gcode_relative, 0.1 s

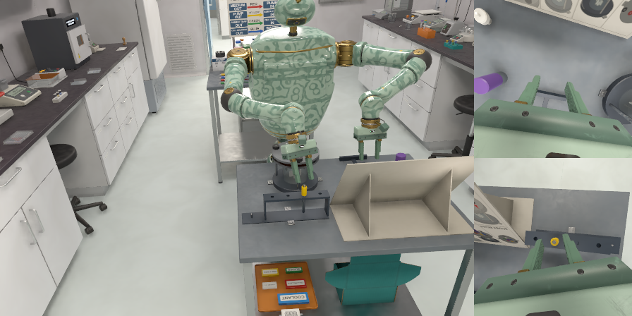R 675 -63 159, 42 13 -90, 28 -96 0, 38. L 485 230 109, 20 1 -98, 0 -100 -1, 50. Base. Camera 1685 -284 821, -87 0 -49, 4 100 -7

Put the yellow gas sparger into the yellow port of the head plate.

T1 G91 G1 X0.5 Y0.5 Z-8.5
